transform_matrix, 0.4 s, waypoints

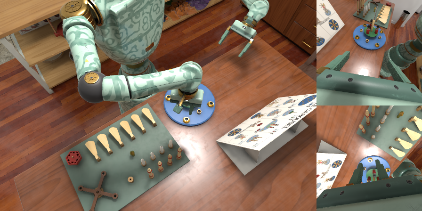R 508 -183 1002, 3 -7 -100, -87 -48 1, 36. L 454 255 945, -6 -77 -63, -100 9 0, 110. Base. Camera 716 -517 1765, -35 33 -88, 75 66 -5
right matrix: 0.483 -0.875 0.031 0.508 -0.872 -0.484 -0.070 -0.183 0.077 0.007 -0.997 1.002; gripper: 0.036
left matrix: -0.058 -0.996 -0.063 0.454 -0.629 0.085 -0.773 0.255 0.775 -0.005 -0.632 0.945; gripper: 0.110
base: 0.000 0.000 0.000

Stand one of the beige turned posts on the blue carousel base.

right matrix: 0.253 -0.968 -0.001 0.573 -0.968 -0.253 -0.001 -0.284 0.001 0.001 -1.000 0.938
left matrix: -0.057 -0.996 -0.064 0.454 -0.629 0.086 -0.773 0.255 0.775 -0.004 -0.632 0.945
